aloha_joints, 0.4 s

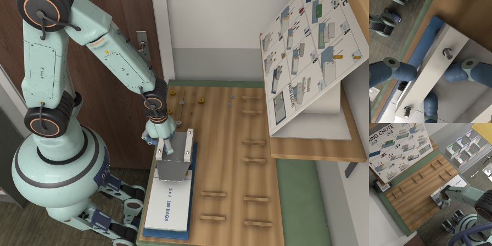R joints -6 8 138 2 26 4, 292 43 79, -1 3 -100, 100 1 -1, 36, tips 0 -26 133, 23 14 132, -22 13 132. Torso joints 271. Base. Camera 482 -574 932, -12 64 -76, 99 11 -6
[-0.112, 0.134, 2.417, 0.043, 0.453, 0.065, 0.26, 0.000, -0.026, 0.133, 0.023, 0.014, 0.132, -0.022, 0.013, 0.132, 0.271, 0.000, 0.000, 0.000]

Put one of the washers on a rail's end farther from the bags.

[-0.119, 0.002, 2.377, 0.030, 0.625, 0.086, 0.20, 0.000, -0.022, 0.133, 0.019, 0.011, 0.132, -0.019, 0.011, 0.132, 0.271, 0.000, 0.000, 0.000]
